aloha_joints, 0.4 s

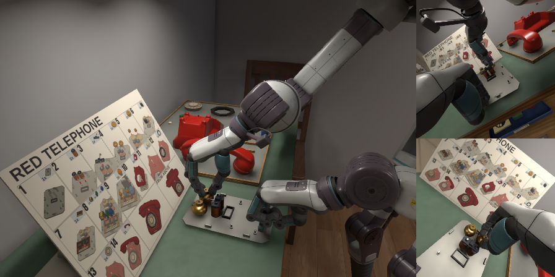R joints 47 19 -45 101 -2 -96 68, 713 -67 52, 5 -2 -100, 89 -45 5, 6, tips 20 42 153, 33 67 154, 9 70 155. L joints 34 40 -41 113 35 -45 10, 624 79 24, 20 -18 -96, -75 60 -27, 0, tips 30 -54 100, 25 -62 154, 8 -54 93. Torso joints 523. Base. Camera 924 523 503, -31 -84 -44, -94 34 1
[0.599, 0.705, -0.718, 1.965, 0.608, -0.778, 0.172, 0.00, 0.030, -0.054, 0.100, 0.025, -0.062, 0.154, 0.008, -0.054, 0.093, 0.829, 0.331, -0.788, 1.771, -0.039, -1.673, 1.185, 0.05, 0.020, 0.042, 0.153, 0.033, 0.067, 0.154, 0.009, 0.070, 0.155, 0.523, 0.000, 0.000, 0.000]

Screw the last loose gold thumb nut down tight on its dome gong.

[0.602, 0.702, -0.722, 1.956, 0.604, -0.780, 0.169, 0.00, 0.030, -0.055, 0.100, 0.024, -0.070, 0.155, 0.008, -0.054, 0.093, 0.847, 0.327, -0.803, 1.767, -0.037, -1.699, 1.188, 0.07, 0.020, 0.041, 0.153, 0.033, 0.068, 0.154, 0.009, 0.071, 0.154, 0.522, 0.000, 0.000, 0.000]
